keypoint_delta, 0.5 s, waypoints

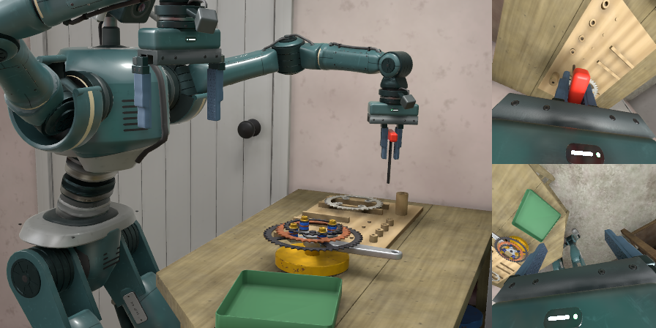R -90 133 996, 0 100 1, -74 0 -67, 110. L 345 304 1651, -1 100 0, -100 -1 4, 18. Base. Camera 1339, 0 20 98, 100 -1 0

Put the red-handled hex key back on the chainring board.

R500500500 L552518586521500506482500493
